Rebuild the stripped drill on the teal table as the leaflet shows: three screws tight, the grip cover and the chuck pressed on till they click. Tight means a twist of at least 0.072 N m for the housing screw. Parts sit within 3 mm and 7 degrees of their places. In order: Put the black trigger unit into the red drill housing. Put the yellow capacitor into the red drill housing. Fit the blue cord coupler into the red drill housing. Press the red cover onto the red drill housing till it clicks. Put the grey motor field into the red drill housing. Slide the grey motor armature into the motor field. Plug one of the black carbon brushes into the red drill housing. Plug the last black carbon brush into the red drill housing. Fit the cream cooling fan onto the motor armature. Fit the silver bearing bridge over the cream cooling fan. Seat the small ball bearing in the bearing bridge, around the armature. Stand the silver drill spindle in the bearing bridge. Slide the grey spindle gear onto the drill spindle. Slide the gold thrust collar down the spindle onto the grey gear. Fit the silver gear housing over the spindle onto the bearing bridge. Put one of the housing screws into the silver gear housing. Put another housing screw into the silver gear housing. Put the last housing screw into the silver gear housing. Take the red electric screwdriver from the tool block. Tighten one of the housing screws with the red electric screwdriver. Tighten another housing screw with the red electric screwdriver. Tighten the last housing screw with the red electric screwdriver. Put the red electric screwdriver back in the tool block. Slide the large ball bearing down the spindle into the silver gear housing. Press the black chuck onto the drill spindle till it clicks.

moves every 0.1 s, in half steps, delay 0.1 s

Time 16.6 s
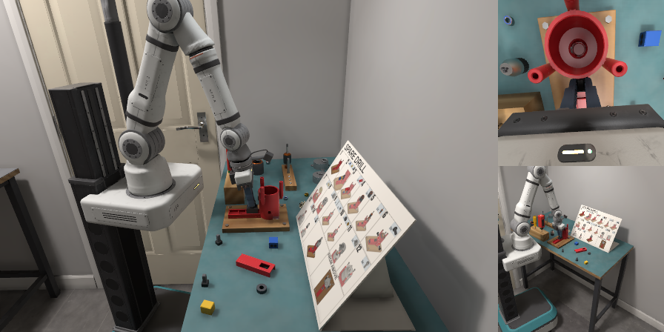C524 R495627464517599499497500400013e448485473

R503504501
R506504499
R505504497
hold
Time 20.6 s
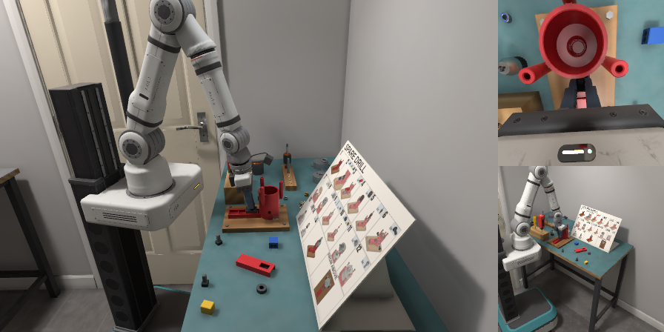C524 R494629464516599501497501400013e450486472

R507502501496498497500
R504500500497500499515
R504502500499500498511
hold
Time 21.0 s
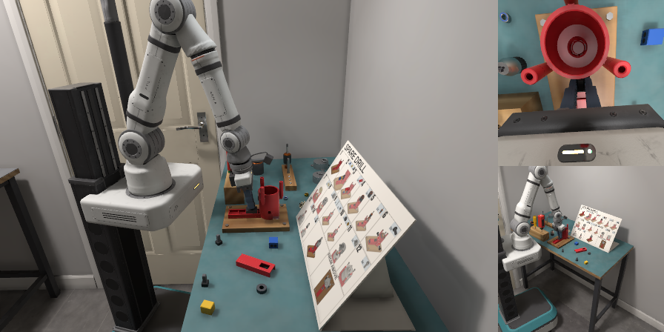C524 R495629464516599499497500400018e450486473

hold
R500498500
hold
hold
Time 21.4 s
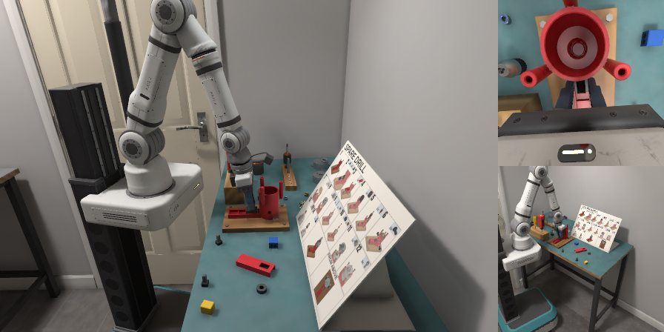C524 R495629464517599500497500400024e450486472

R500496500
R500484500
R499468494500498500500
R492460473499488503500
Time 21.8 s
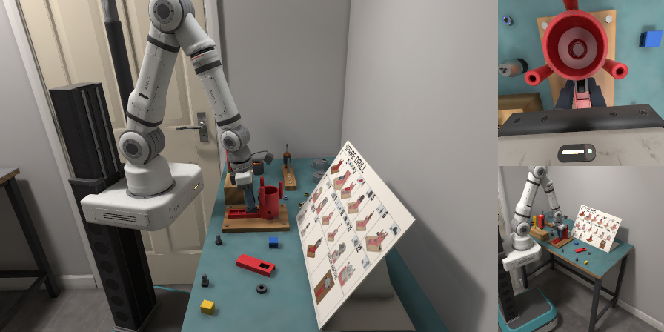C524 R495626464517599500498500400024e447484473

R485462447499478503500
R477478417500466504500
R470492395499458507517
R467504386499454507500
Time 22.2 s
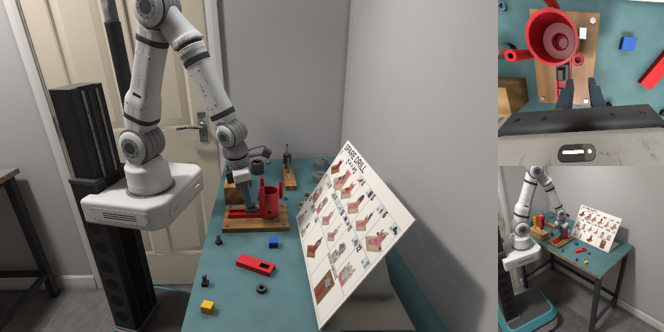C524 R491621448514599503520500402024e440483467

R467508386498454505500
R467508386496454505500
R466508384494452506500
R466508384495452507500
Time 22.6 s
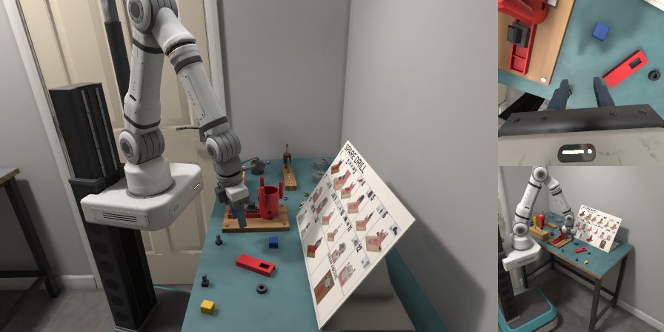C524 R484622425509599505550500414041e441486455

R466508384495452507500
R467508386494454506500
R467508386496454505500
R468508383495452503500
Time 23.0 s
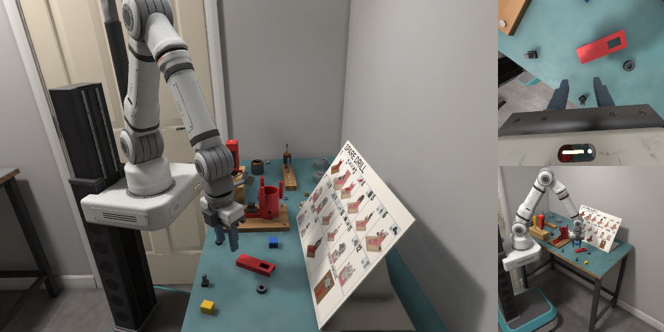C524 R477624401504600504576500435041e440490442

R468512383493452504500
R469518389493456504500
R473528401493460504500
R480538431495472503500
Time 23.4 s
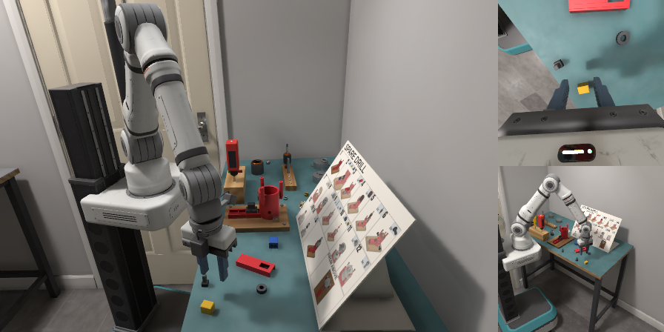C524 R471627379501600502592500462041e440497429

R489542463496484502500
R498528488
hold
hold
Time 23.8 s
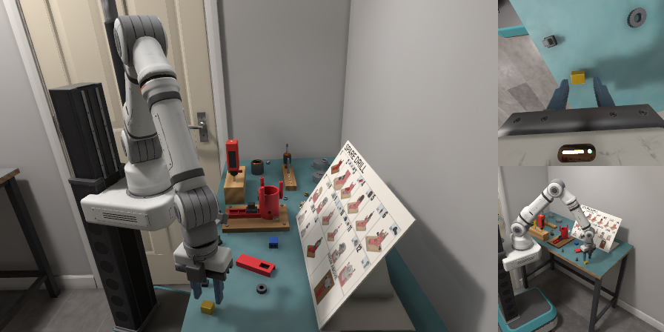C524 R470633374500600500595500468041e441502424

hold
R496516502499500498500
R493530504
R491536505
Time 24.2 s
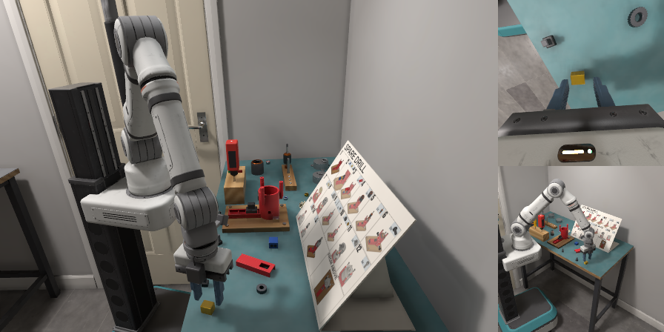C524 R469636374500600500595500468041e441503423

R496528502
R498516501
hold
hold
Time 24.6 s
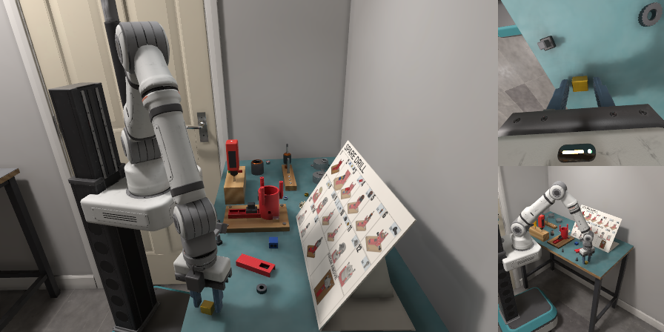C524 R468640375500600500595500468041e442505421

R500500500500500500478
hold
hold
hold
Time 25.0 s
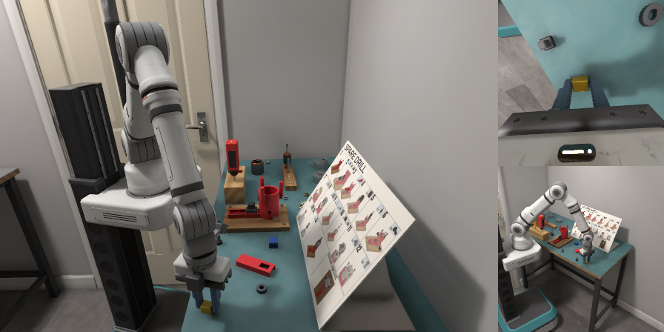C524 R468640375500600500595500468025e442505421

hold
hold
R500498500500500500491
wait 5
R500480504500502500500
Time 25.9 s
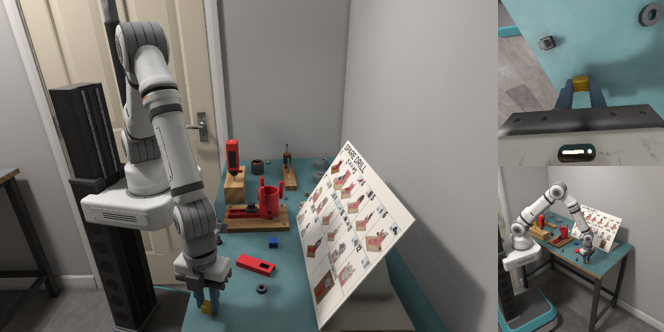C524 R468639375500600500595500468025e442505421

R502456512500506500500
R508438539500516500500
R513436570500528500500
R522450598500538500500
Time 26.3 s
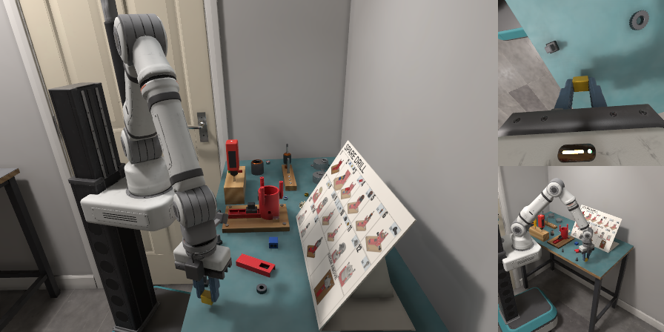C524 R469631380500600500592499461025e440497431

R524464610500544500500
R525480616502548499500
R523486617502548499500
R524492619502548499500
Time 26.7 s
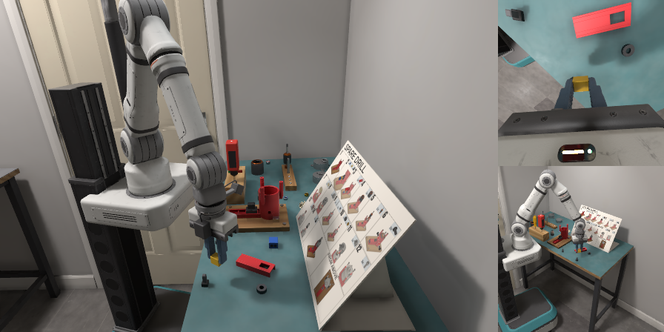C524 R475624405501600499573499431025e440489446

R524492619503548501500
R524492619503548501500
R523492617502548499500
R523494617502548499500
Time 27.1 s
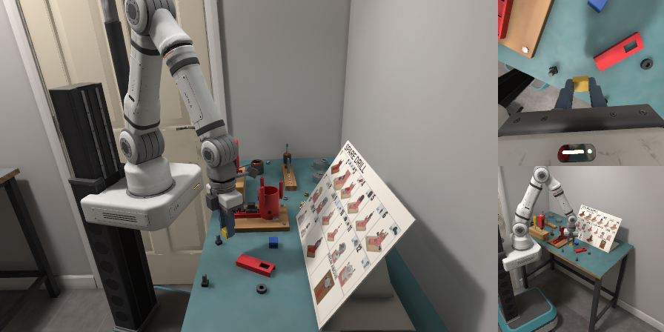C524 R479622426500600499549499413025e440484459

R524494619502548499500
R526496618502548499500
R524498615502548499500
R521514600502542499500
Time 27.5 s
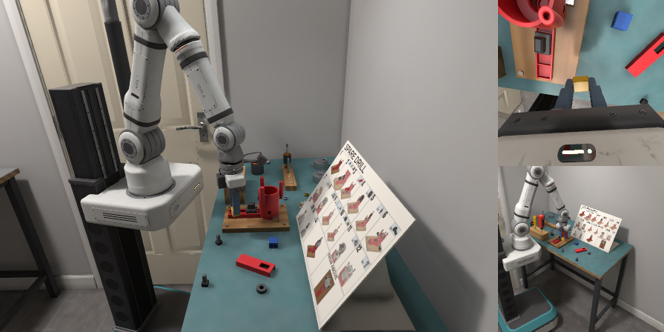C524 R484621453501600499513499401025e440482470

R517528577502532499500
R511540544503518501500
R505540518
R502526504
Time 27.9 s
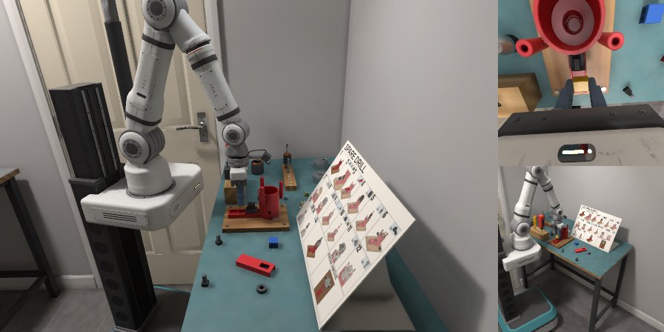C524 R487628464500600500498500400025e448485473

hold
hold
hold
hold
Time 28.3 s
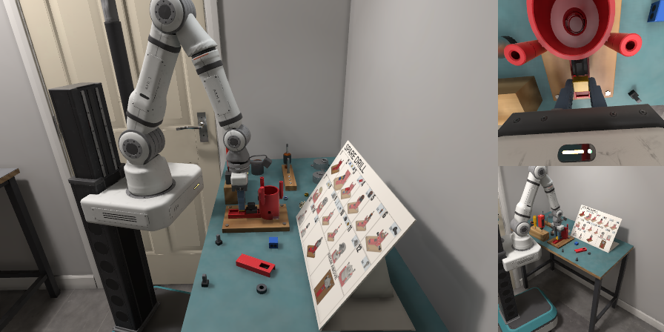C524 R487629464500600500498500400025e450486473

R498504501499500498500
R496508500
R496510500
R500510500
